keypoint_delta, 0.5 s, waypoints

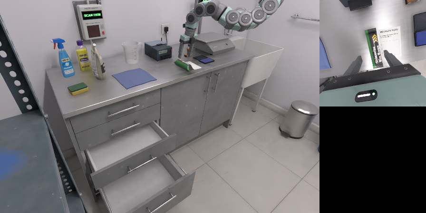R 182 439 1241, -10 99 13, 82 1 57, 78. Base. Camera 1457, 1 58 81, 100 -2 0

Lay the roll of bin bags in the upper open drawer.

R505558525505499501489503489
